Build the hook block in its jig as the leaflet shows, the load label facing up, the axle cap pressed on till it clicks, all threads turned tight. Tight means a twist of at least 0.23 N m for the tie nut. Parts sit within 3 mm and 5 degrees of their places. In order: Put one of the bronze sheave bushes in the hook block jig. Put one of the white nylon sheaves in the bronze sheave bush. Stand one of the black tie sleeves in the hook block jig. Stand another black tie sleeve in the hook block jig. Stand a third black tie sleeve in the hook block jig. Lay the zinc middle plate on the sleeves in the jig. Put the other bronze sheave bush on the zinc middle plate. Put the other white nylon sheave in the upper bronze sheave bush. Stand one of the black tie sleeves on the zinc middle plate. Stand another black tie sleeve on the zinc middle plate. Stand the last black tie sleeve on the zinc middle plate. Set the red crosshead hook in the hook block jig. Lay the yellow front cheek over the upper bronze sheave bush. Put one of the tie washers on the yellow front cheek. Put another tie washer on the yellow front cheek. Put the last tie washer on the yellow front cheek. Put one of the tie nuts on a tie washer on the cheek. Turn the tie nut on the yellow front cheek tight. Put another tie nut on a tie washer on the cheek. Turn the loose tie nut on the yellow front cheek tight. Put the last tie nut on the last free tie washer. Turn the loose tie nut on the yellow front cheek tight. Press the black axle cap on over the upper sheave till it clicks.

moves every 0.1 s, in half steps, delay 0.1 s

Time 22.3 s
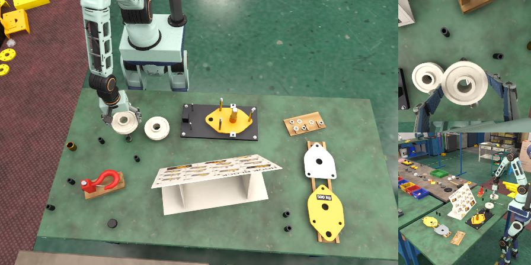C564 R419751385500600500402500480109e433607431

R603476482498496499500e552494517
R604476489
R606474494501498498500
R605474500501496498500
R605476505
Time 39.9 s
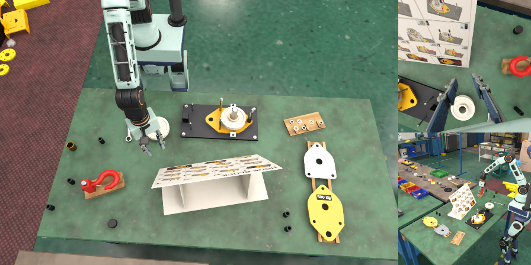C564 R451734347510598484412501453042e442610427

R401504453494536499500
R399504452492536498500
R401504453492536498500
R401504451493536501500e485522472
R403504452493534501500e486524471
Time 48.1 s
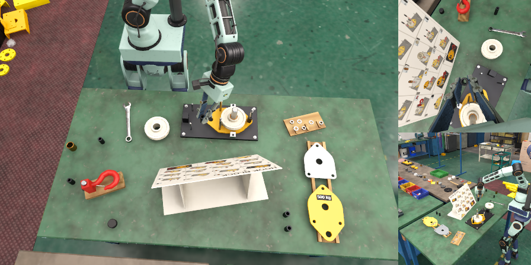C564 R503722376471593476438501578019e496618467

R582530538500502500500
R548542524501502498500
R518544509
R502526501
R498508499
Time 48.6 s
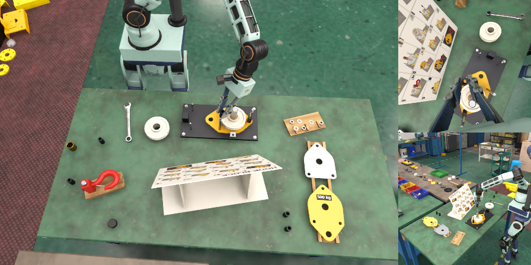C564 R520730384470593477440500580019e504626470

R499500502500500500500
hold
R500502500
R497512501
R496522503
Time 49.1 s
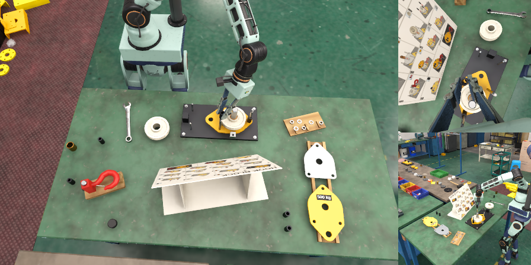C564 R520731384470593477440500580019e505626470

R496526503
R499526502
R500536500
R500548500
R500556500
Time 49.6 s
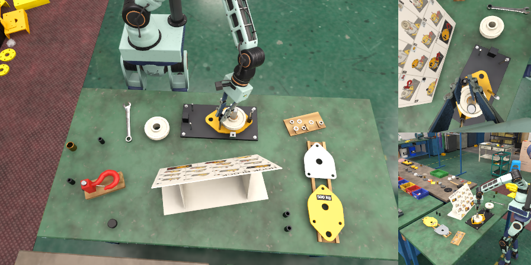C564 R520738385470593477440500580019e507629469

R500558500
R500558500
R500556500
R500546500e517530497
R500532500e513524500
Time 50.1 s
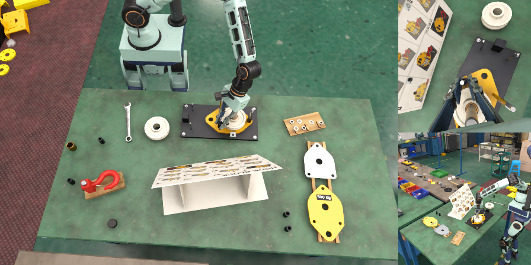C564 R520755384470593477440500580019e512637465

R500516500e507510499
Re501502498
hold
hold
R500502500500500500510
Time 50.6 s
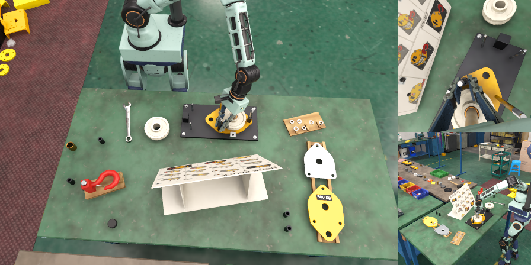C564 R520759384470593477440500580019e514640465

hold
hold
hold
R499496502
R500470500
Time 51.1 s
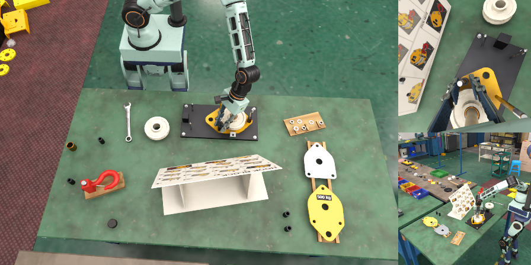C564 R520759384470593477440500580029e514640466

R500440500
R500414500
R496402498
R479408492
R454426484503500499500
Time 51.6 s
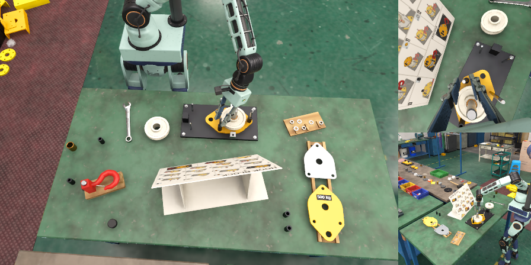C564 R519739384471593477439501580029e506628469

R428454473
R409480464504500497513
R399496461504498497500
R401502462504498496500
R400506464504498496500
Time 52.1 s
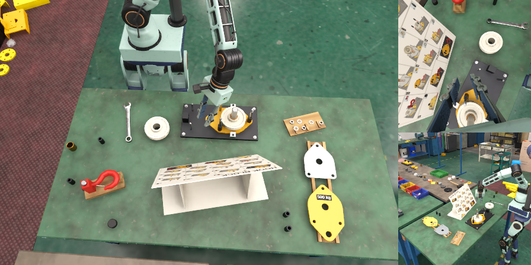C564 R496731376474594479439500579043e494617461

R401508462504500496500
R401506462503500495500
R402506463503498495500
R401506465504498496500
R401506462504498496500
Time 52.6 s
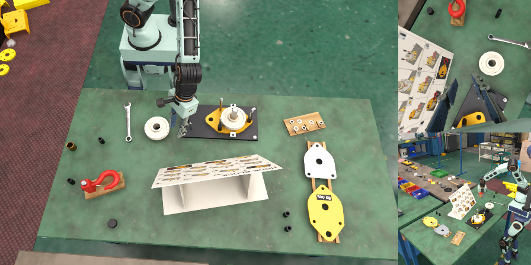C564 R472732367479596482438501578042e484613450

R403506461505498494500e456496445
R399506461505498494500e452500443
R401506462504498493500e450504444
R401506462504498493500e445508444
R401506462505498494500
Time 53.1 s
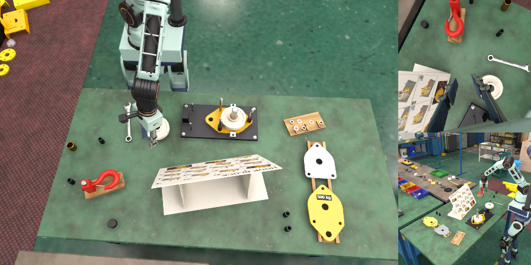C564 R441734355485598487436500577042e467613431

R401506462505498494500
R399506461503498495500
R401506460503500495500
R401506462505500494500
R401506462505498494500
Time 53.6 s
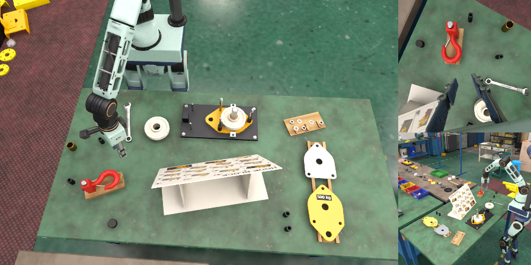C564 R414736345491599492435500576042e451620416

R399506461503498495500
R399506461503498495500
R401508460503498495500
R400510459502500496500
R402516463502500496500
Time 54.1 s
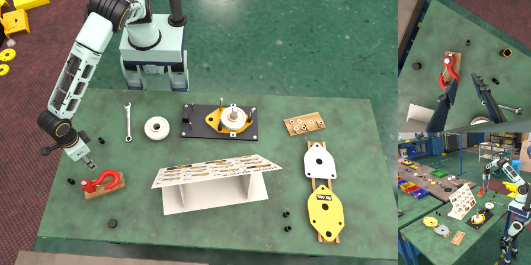C564 R386738335497600497434500575042e431633403

R404522464502500496500
R416544467502498496500
R433562473
R463562484500500500500
R488550492
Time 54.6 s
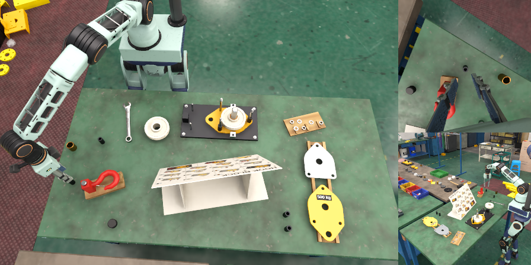C564 R364747328500600500433500574042e414651396

R501530498
hold
hold
hold
R498514499498500499500
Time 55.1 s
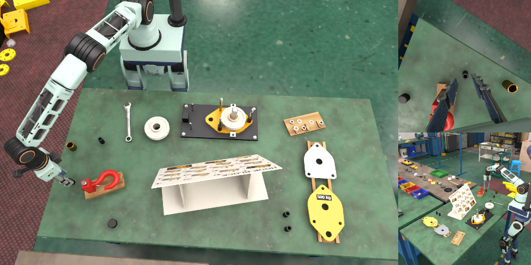C564 R363754327500600500433500574042e412656395

R496530500e498518495
R495540502e499524493
R499540502
R499534502
R500526500
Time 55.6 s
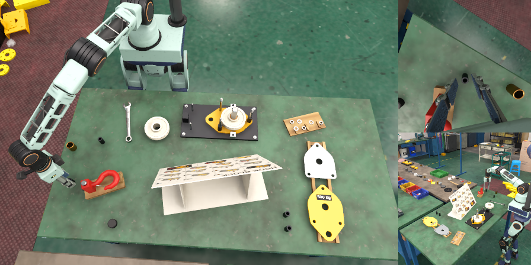C564 R362763327501600499433501574042e412661393

hold
R500502500
R500500500500500500473
hold
R500500500
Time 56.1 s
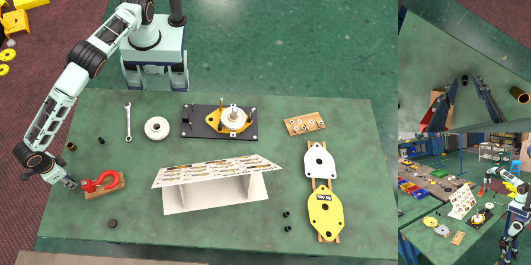C564 R362765327501600499433501574040e411662393

hold
hold
hold
R500496500
R500484500
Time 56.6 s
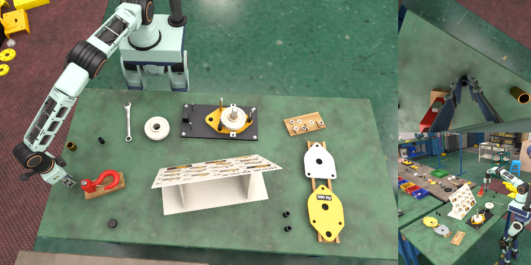C564 R362765327501600499433501574018e411662393

R500470500
R500464500
R500468500
R500482500
hold
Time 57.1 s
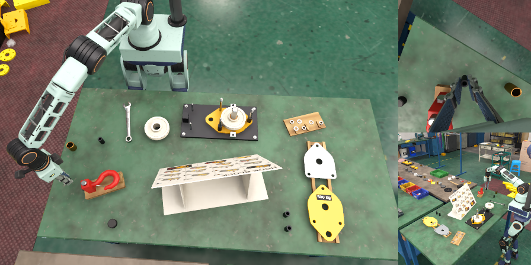C564 R362758327500600499433501574018e412658394

hold
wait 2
R524494514500496500500
R553488528500492500500
R575480537500488500500
R585478544500484500500
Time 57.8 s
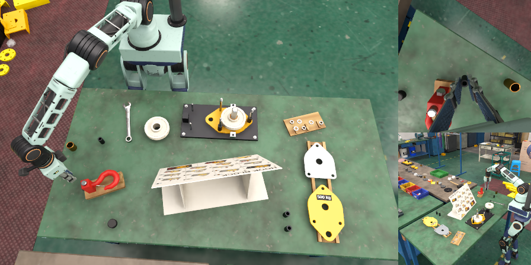C564 R368757330501600499431501572018e417651395

R591476547501480498500
R592476548503480499500e563436531
R594478549503478499500
R594478549502476501500
R590476549502474501500
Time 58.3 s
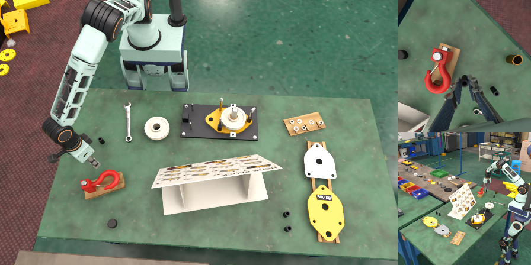C564 R395750344501600499418502557018e436628406

R591476547503474499500
R591478545503474499500
R592478548503472499500
R591478547501472498500
R589478546501472498500
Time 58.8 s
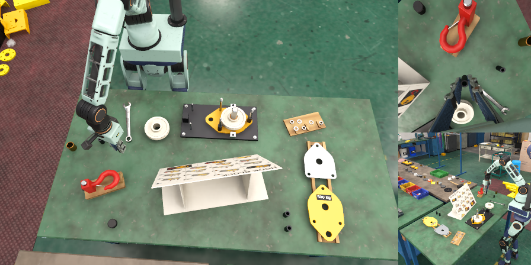C564 R420744356501600499406501534018e447615420

R590478549502470501500
R592478548502470501500
R592478548503470499500
R589478546503470499500e524478550
R591478547501468498500e522478551
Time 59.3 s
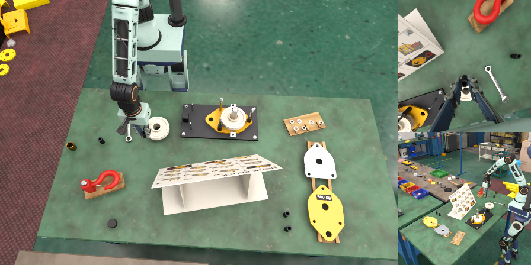C564 R445738369501600500400501507018e454607435

R592478548501470498500
R589478546502472501500
R591478547502472501500
R592478548501470498500
R588478548501472498500
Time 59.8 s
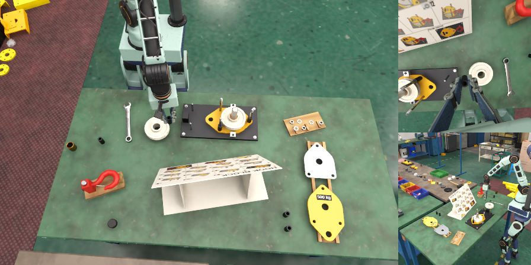C564 R471732382500600500402500479018e457602447

R589478546500474500500
R591478545500474500500
R592478548503476499500
R591478547501478498500
R592480548501478498500
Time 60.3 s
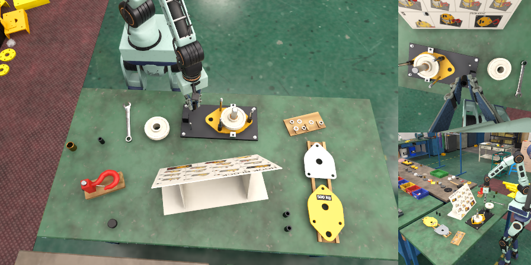C564 R493727393500600500409500458018e460601453

R591486547501480498500
R588502543500484500500
R579520539500486500500
R549536527501490498500
R519540512501494498500
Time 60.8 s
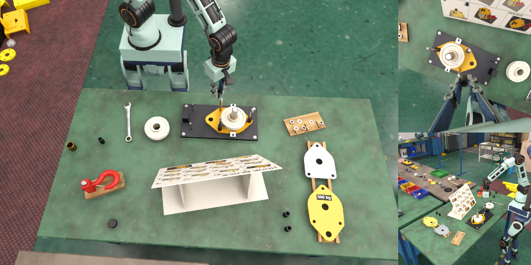C564 R519726406500600500419500442018e469604454

R501526503
R498508499
hold
hold
R500512500
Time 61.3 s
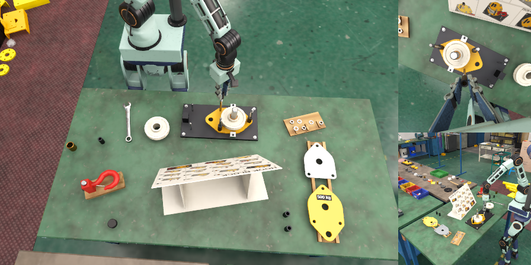C564 R520731407500600500420500440018e471605453

R499524502e514508498
R499532502e518510495
R501532503e518510491
R498540499e521514486
R500550500e525518481
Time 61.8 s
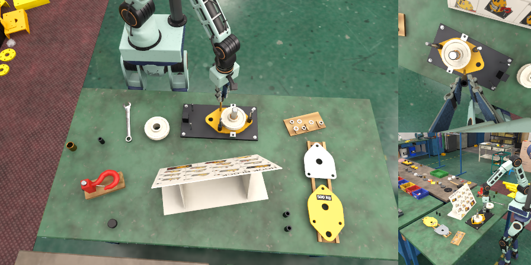C564 R520739407500600500420501440018e475608451

R500554500e526522479
R500556500e527524478
R500554500e527524478
R500554500e526526479
R500544500e521522484
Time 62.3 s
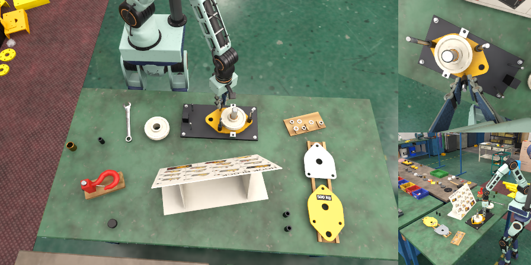C564 R520754407500600500420500440018e483615445

R500530500e515516487
R500514500e506506492
R500504500501500498500e501502498
hold
hold
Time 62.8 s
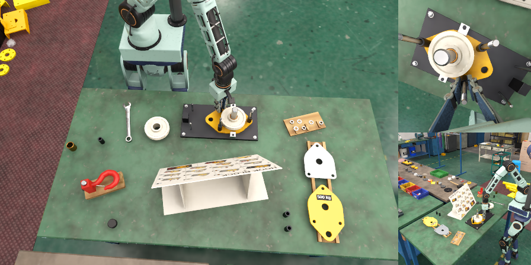C564 R520759407501600500420501440018e485617443

R500502500500500500511
hold
hold
hold
R500494500
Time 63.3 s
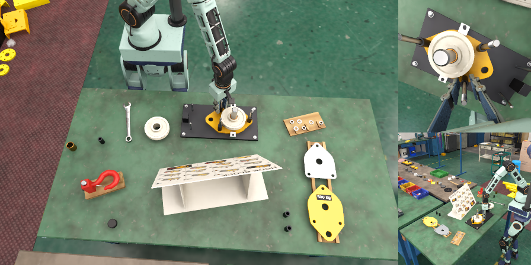C564 R520760407501600501420501440029e485617443

R500470500
R500440500
R500412500
R502402496
R512412475499508502500
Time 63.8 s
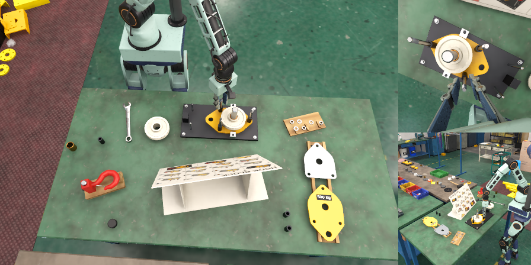C564 R520745407502600500420501440029e476608450

R526432448499518502500
R539464421502526501500
R544494406502534501540
R549512397500540500540
R550520400500542500540
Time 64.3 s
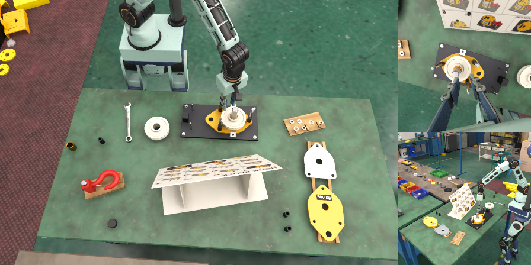C564 R529733389501600501408501460036e482615443

R548530403498542499540
R543544409498542499540
R533566429498538499540
R522582451498532499540
R512578477498524499540
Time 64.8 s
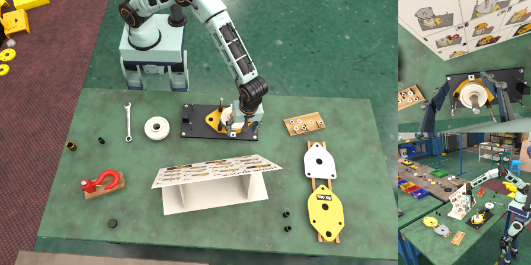C564 R539743367500600501400500493097e493632430

R505558494497514496527
R500530500497506496500
R499510502
hold
hold
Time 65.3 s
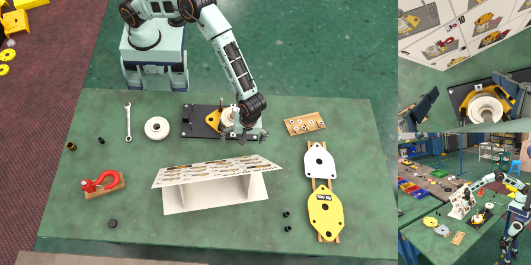C564 R540755364501600500400501506138e497640426

hold
hold
B499502500
B499506500
B500511500
B501516500
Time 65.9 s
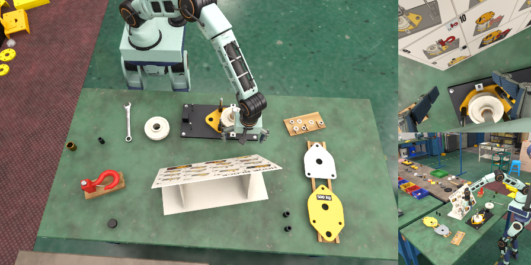C564 R542755364501600500400501506138e499640426

R501502498 B500521500
B500525500
B500527499
B500530499
B500533500
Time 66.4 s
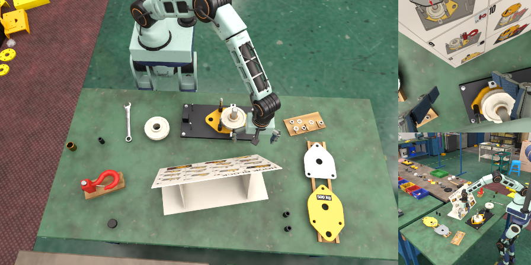C564 R553755363501600500400501506138e509640426

B500535500
B500536500
B500537500
B500537500
B500536500
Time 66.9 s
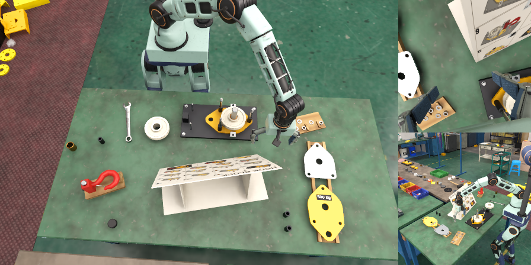C564 R572755362501600500400501506138e528640424

B500535500
B500534499
B500532499
B500529500
B500525500
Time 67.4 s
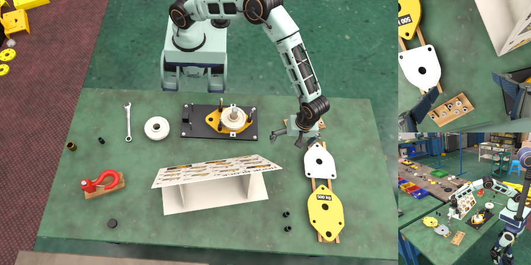C564 R591755360501600500400501506138e547640423

B500521500
B500517500
B500514500
B500509500
hold
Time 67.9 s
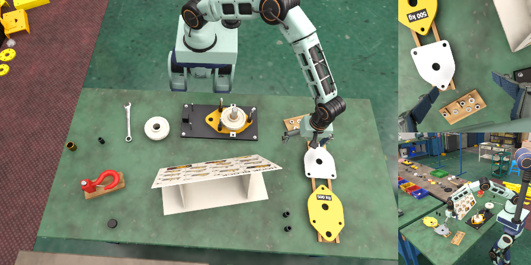C564 R602755360501600500400501506138e558640422

hold
R517494484496500500500
R536490467491500500500
R553488450486500502500
R559490440479500501500
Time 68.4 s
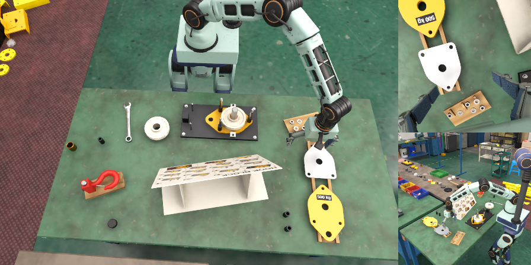C564 R608754355501600496400501506138e562646421

R559504440478502500500
R554522449479502501500
R534534468487500500500
R511536487492500498500
R500522496
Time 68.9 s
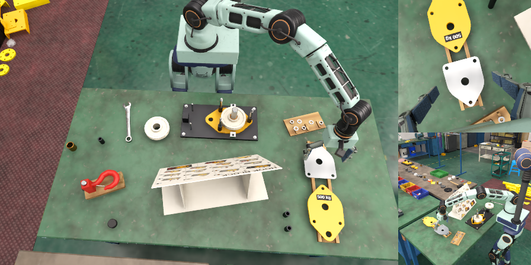C564 R620758342499598481400500507138e568660420

hold
hold
hold
hold
hold
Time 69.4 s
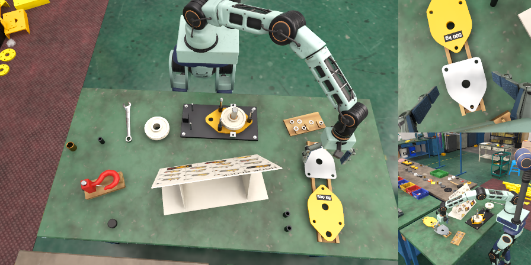C564 R620760342499598479400501507138e568660420

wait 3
R503514499
R503528499
R500540500499500502500
R500540500
R502532501
